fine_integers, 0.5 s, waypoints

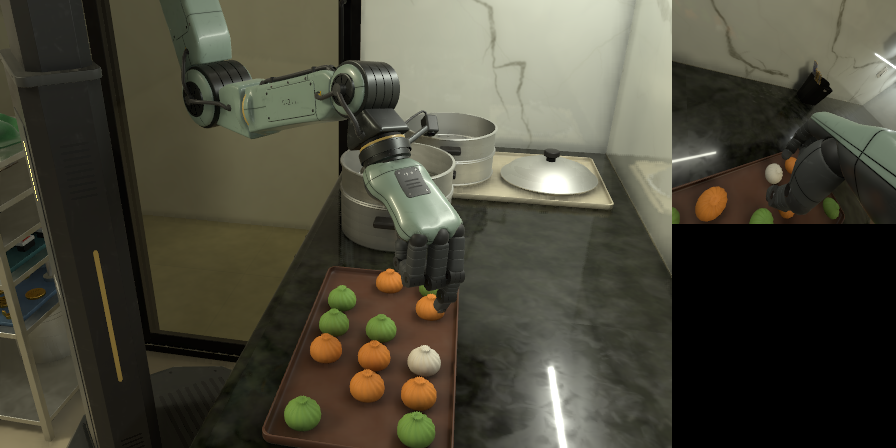R 199 -609 916, 0 -1 -100, -5 -100 1, 30, tips 20 22 149, 20 90 150, 8 52 89, -13 49 79. Base. Camera -247 -1131 1336, 46 77 -44, 86 -52 0
19857,-60852,91636,31259,-803,-33,2977,1980,2235,14888,1984,9009,15003,804,5235,8929,-1316,4864,7931,0,0,0

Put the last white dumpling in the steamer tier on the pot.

17675,-64389,87809,31157,-2074,-41,2980,1999,2219,14891,1980,8994,15000,801,5226,8891,-1320,4892,7897,1,2,-4
